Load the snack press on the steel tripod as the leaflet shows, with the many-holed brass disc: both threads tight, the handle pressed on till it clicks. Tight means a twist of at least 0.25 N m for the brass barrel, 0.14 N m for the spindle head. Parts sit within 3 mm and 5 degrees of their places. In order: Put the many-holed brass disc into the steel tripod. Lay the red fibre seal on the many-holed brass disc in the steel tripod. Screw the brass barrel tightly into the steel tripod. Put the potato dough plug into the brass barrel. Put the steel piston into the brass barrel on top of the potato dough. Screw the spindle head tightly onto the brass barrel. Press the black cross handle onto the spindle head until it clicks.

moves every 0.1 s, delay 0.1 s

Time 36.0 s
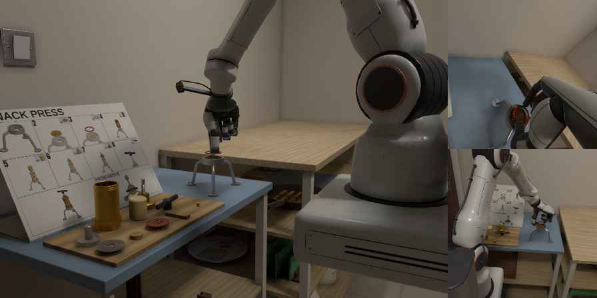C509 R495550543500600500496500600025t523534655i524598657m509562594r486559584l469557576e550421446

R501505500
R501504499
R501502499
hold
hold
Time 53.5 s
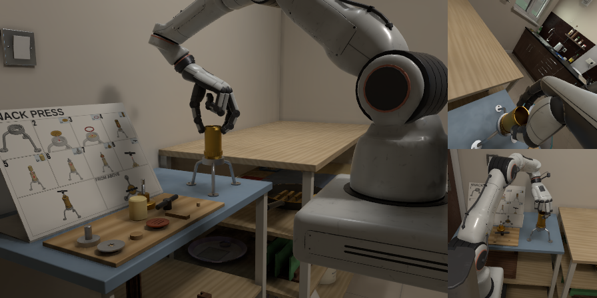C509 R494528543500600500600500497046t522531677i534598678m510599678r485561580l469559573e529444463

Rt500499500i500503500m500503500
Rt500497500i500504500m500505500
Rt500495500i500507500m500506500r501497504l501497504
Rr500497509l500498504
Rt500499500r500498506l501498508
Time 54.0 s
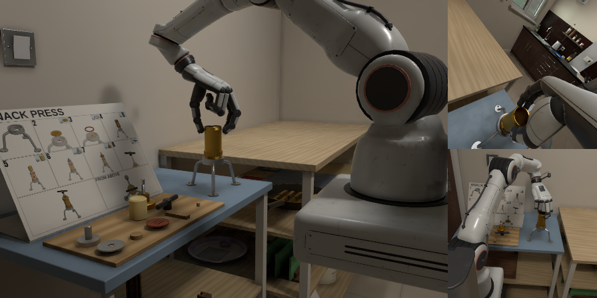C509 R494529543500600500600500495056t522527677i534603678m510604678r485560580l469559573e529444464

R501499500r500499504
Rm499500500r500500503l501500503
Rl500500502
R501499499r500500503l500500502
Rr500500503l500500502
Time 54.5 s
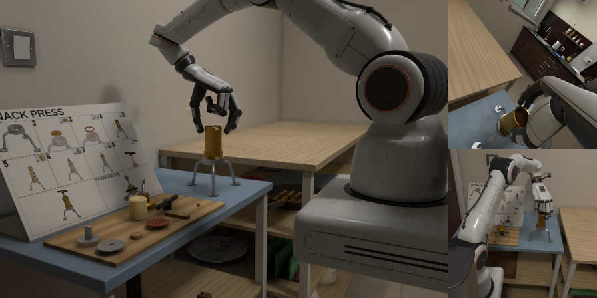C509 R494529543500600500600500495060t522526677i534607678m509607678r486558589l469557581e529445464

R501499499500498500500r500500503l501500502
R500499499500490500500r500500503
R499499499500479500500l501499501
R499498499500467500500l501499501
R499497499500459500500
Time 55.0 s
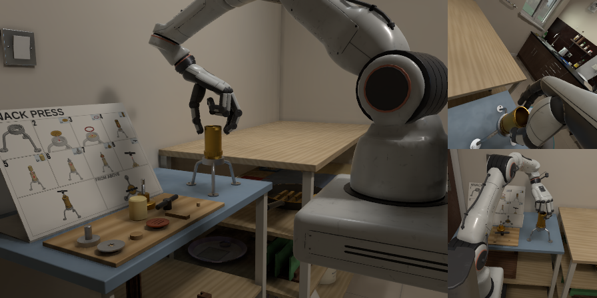C509 R494529543500600500599500512060t522526677i534607678m509607678r486557593l470556584e530440461

R499497498500455501500
R500498498501453501500
R500498497501452501500
R500498497501452501500
R501497498501456501500
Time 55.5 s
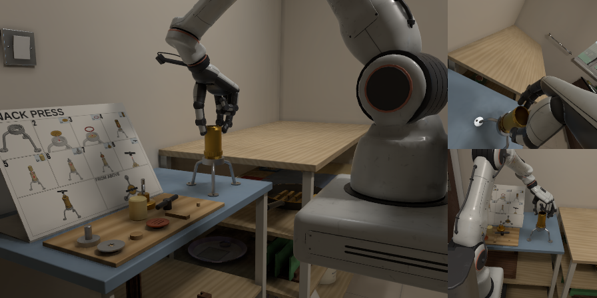C509 R494529543501600499556501583060t522526677i534607678m509607678r486557594l470556585e544423445

R501498498501459501500
R501498498501463502500
R502498499501471502500
R502497500501480502500
R502498500500484501500
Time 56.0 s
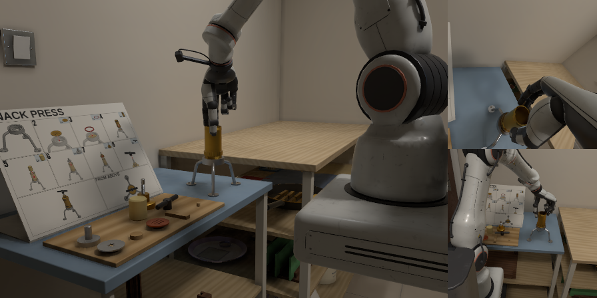C509 R494529542501600499487501599060t522526677i534607678m509607678r486557594l470556585e557416438

R501499500500485501500
R501499500500485501500
R502498499500485501500
R502499500500484501500
R502499500500485501500
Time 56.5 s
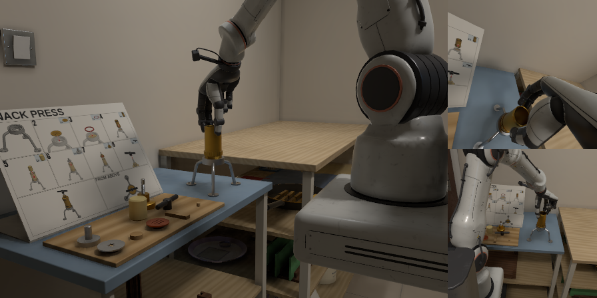C509 R494529542501600500458501591060t522526677i534607678m509607678r486557594l470556585e560415438

R502499500500485501500
R502499500500485501500
R501499500500485501500
R501499500499485500500
R501499499499482500500
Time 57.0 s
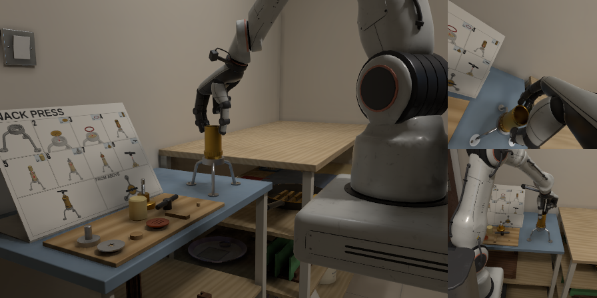C509 R494529542500600500433500575060t522526677i534607678m509607678r486557594l470556585e561416440

R501500499499478501500
R501499500500476501500
R501500500499474501500
R501500499499469501500
R501500499499463501500
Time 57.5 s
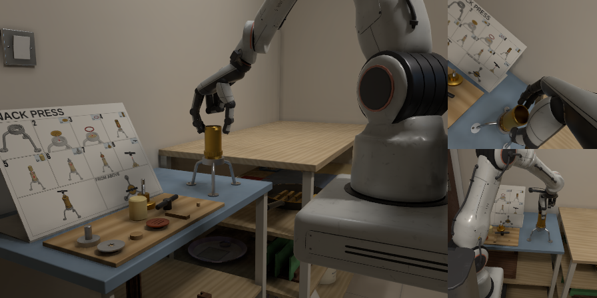C509 R494528542501600501409501541060t522526677i534607678m509607678r486557594l470556585e561419448

R501500499498458501500
R501500500498454500500
R501501500498453500500
R501500500498453499500
R501500499498455499500
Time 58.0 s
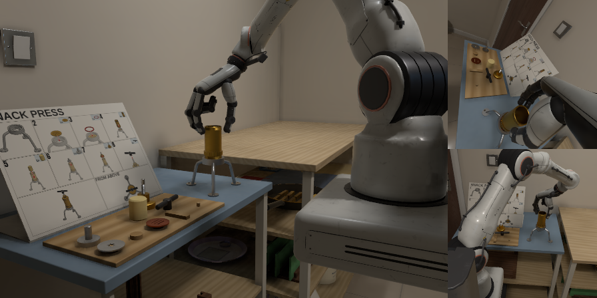C509 R494528542499600502407500462060t522526677i534607678m509607678r486557594l470556585e556432467

R501500499498458499500t499501500m500499500
R501501499498468498500t499506500i500495500m500495500
R500501499498483498500
R500500498498493498500t500505500i500495500m500495500
Rt500505500i500495500m500499500
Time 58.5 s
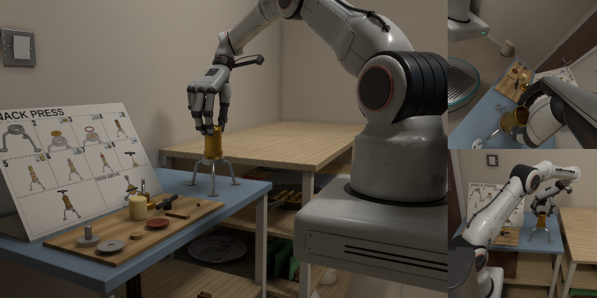C509 R494528543499600501449500414052t521530677i534603678m509603678r486557594l470556585e547449479

R501499499500502499500i500495500
R501499498500504500500t500505500i500495500
R501499499500510500500t501502499i500499499m500497499
R500499499500518500500t502507498i499498499m500495498r500500497l500500498
R500499499500528500500t502511498i499496499m500494499r500500496l501500496
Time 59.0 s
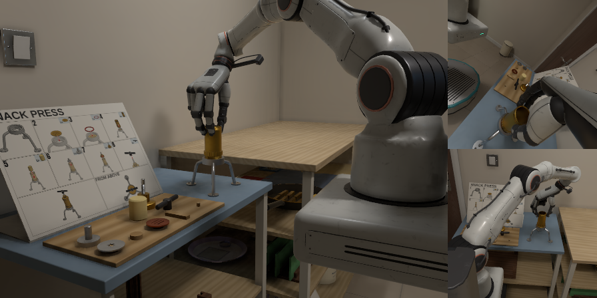C509 R495528542500600500444500417046t520533677i534599678m509602678r486557594l470556585e548448479

R501498499501538500500t502511498i499495499m500495499r500500496
R501498499501545501500t501510498r500500496l501501496
R501498499502547502500r500500496l501501496
R501498499502547501500r500501496
R501497499502547501500m500495499r500501496l500501497
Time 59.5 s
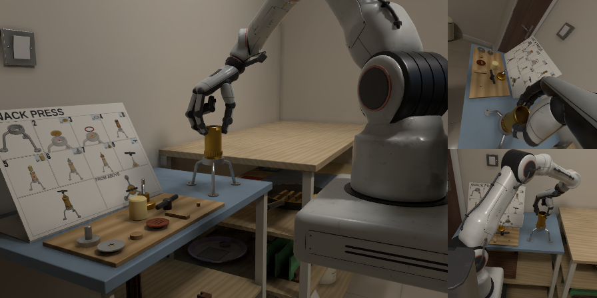C509 R494529542501600498404500473044t522535676i534599678m509601678r486557588l470556579e557431466

R501497500503545501500r500501496l500501497
R501497500503537500500
R501497500503530500500t499509498i499494499r499501496l500501497
R501497500502526500500
R501497500502524499500
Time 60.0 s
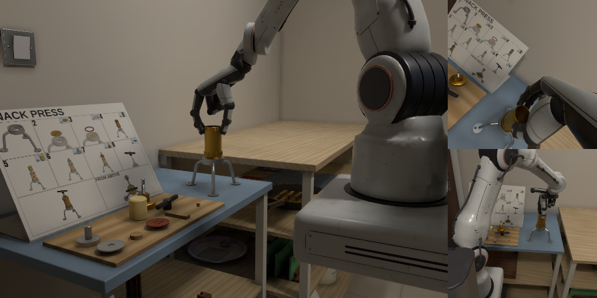C509 R494529542500600498412500547044t523535676i534600678m509601678r486558582l470558575e561419448

R501497501502520499500r500502498l500501499
R501497501502516500500
R501497501501514500500
R501497500501515499500
R501497500501515499500
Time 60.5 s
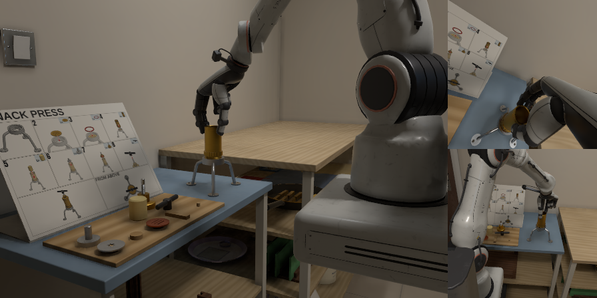C509 R494529542499600499435500576044t523534676i534599678m509601678r486560580l469559573e561416441

R500497500501514499500
R500497500500515500500
R501497500500516500500
R501497500500516499500
R500497500500516499500
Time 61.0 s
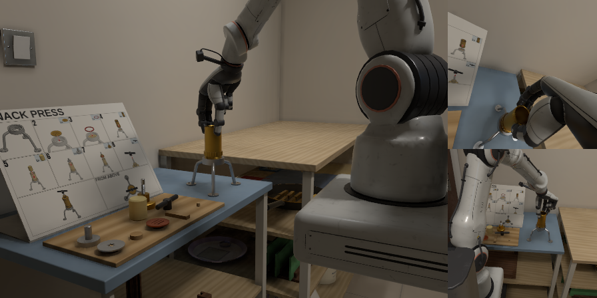C509 R494529542499600499460500591044t522534676i534599678m509601678r486560579l469559573e560415438

R500497500500516499500
R501497500500520499500
R501497500500525499500
R501497500501530499500
R501498500501537499500
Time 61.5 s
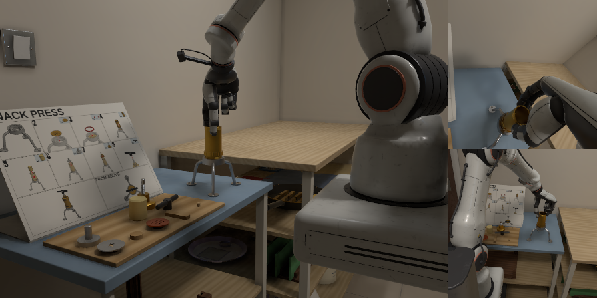C509 R494529542499600499496501600044t521534676i534598678m509601678r486560579l469559573e556416438

R501498501500542499500
R501498501499546499500
R501499500499547499500
R502499500499547499500t501513498i499497500r499501500
R502499500499546499500
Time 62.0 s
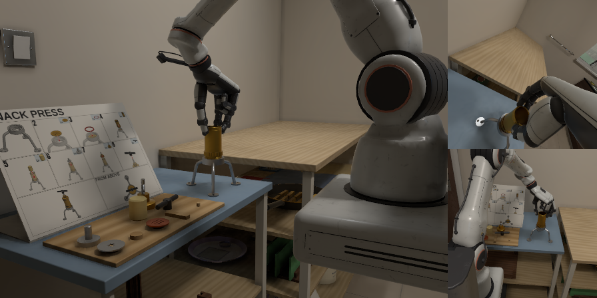C509 R494529543499600501569500572045t521533677i534598678m509600678r486560579l469559572e542424447

R502499500499544499500
R502500500498541499500
R503500499498533500500t501508498i500498499m500498499
R503500499498521500500t500502500i500499500m500499500
R502500499498510500500t500499500i500501500m500501500
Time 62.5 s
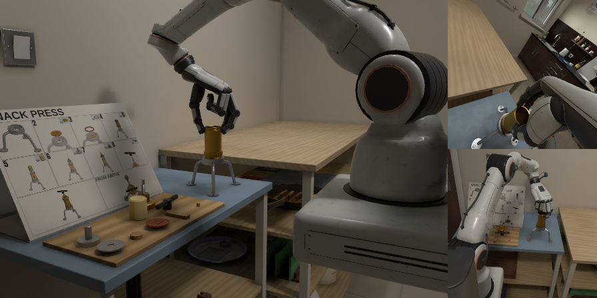C509 R494529543500600501600500502045t520533677i534598678m509600678r485561580l469559573e529442462

Rt500499500i500502500m500502500
Rt501499500i500503500m500503500
Rt501498500i500503500m500503500
Rt501494500i500507500m500506500r500499502l500499502
Rt501494499m500504500r500498506l500500504
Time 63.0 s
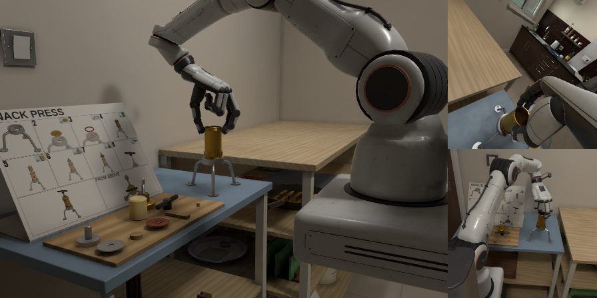C509 R494529543500600500600500494051t520530677i534601678m509603678r485561580l469559573e528446465

Rt501497500r500498505l500498505
Rt501500500r500498509l501497508
hold
Rt500501500r500499506l501499505
Rr500500503
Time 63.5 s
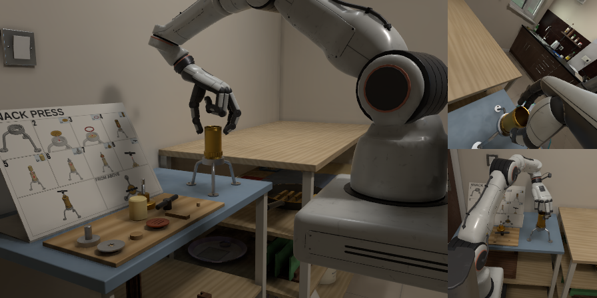C509 R494529543500600500600500494060t521525677i534607678m509607678r486557590l469556581e528446465

Rr500500503l501500502
hold
R500499499500494500500
R500499499500486500500
R500498499501474501500
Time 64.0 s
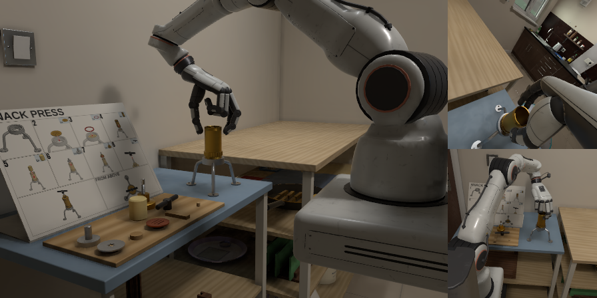C509 R494529543500600499600500501060t521526677i534607678m509607678r486557594l470556584e528445464

R500498499501462501500
R500497498500455500500
R500498498501453500500
R500498498501453501500
R500497497501453501500
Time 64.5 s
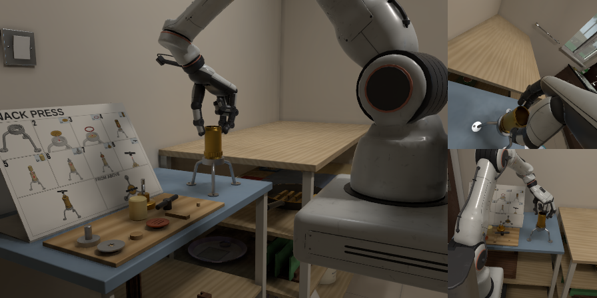C509 R494529543500600499572500569060t521526677i534607678m509607678r486557594l470556584e538428450

R500497498501453501500
R501498498501456501500
R502498498501458502500
R502497499501466502500
R502497500501477502500
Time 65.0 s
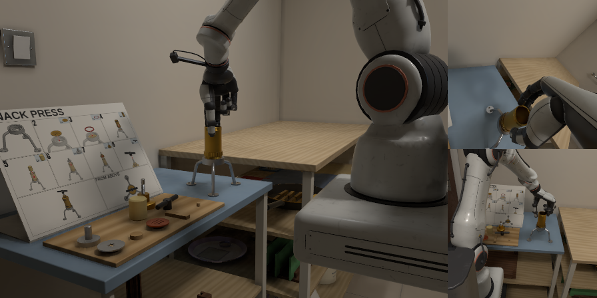C509 R494529542501600499496501600060t521526677i534607678m509607678r486557594l470556584e554417439

R501498500500483501500
R501499500500485501500
R502499500500485501500
R502499500500485501500
R502498500500485501500
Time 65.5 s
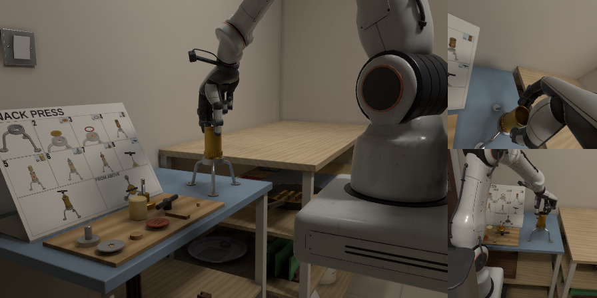C509 R494529542501600499463501593060t521526677i534607678m509607678r486557594l470556584e559415438

R501498500500485501500
R502499500500485501500
R502499500500485501500
R502499500500485501500
R501499500500485501500
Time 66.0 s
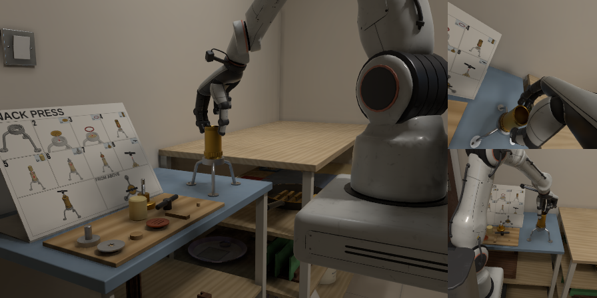C509 R494529542501600500438500578060t521526677i534607678m509607678r486557594l470556584e561415439

R501500500499485501500
R500499499499485500500
R501499499499481500500
R501499500499475501500
R501500500499472501500
